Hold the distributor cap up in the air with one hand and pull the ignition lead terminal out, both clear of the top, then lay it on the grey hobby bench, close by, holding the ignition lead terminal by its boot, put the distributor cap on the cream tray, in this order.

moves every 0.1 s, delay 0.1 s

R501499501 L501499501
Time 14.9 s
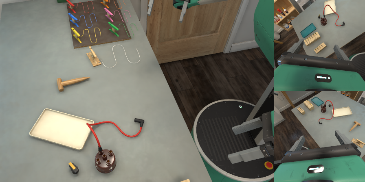C552 R524646449476563426404497529110e559682546 L556645320426567503539539583110e652675286

R499499498 L497502502501499500500
R497500494500499500500 L491506504501496500500
R493501487499498500500 L482512506503492500500
R489502482499497500500 L474517509504489500500
R484502476499496500500 L466522512506486501500e478493498
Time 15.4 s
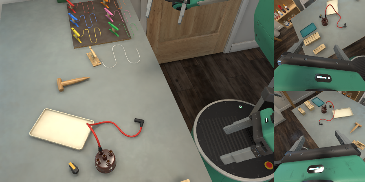C552 R522646445477562425404497527110e558682544 L550649322426567499532536587110e651673285

R481503470499495500500 L461526513507484501500e464507505
R479504466499495500500 L458529513507483501500e453521514
R479504465499495500485 L458529513507482501500e449529521
R479503466498495500500 L459528515507483502500
R479502466498495500481 L459528516507483502500
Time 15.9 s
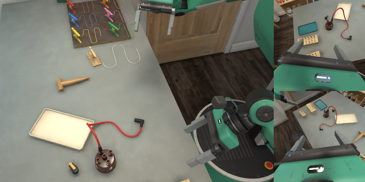C552 R512649430484562423402498519107e551681530 L531662327428568487508527596110e633678290

R479503466499495500500 L459528515506483502500
R478503466499495500487 L458528515506483502500
R478503465498495500500 L458529516506483502500e463510524
R479503466498495500491 L458529516506483503500e466495514
R479503465498494500500 L458528515506483504500e467487510
